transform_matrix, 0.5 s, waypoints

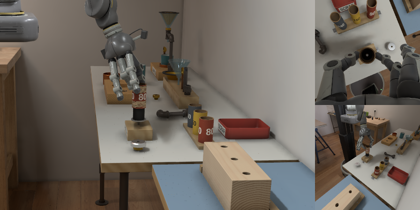R 461 -260 989, 40 -25 -88, -54 -84 0, 41, tips 0 -34 176, 30 99 175, 0 31 178, -30 98 175. Camera 56 -1859 1330, 28 93 -24, 96 -28 3
matrix: 0.742 -0.541 0.396 0.461 -0.479 -0.841 -0.252 -0.260 0.469 -0.003 -0.883 0.989; gripper: 0.041; thumb: 0.000 -0.034 0.176; index: 0.030 0.099 0.175; middle: 0.000 0.031 0.178; ring: -0.030 0.098 0.175

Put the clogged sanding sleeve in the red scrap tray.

matrix: 0.753 -0.515 0.409 0.484 -0.452 -0.857 -0.247 -0.263 0.478 0.001 -0.878 1.061; gripper: 0.027; thumb: 0.000 -0.029 0.175; index: 0.030 0.098 0.176; middle: 0.000 0.023 0.176; ring: -0.030 0.094 0.176
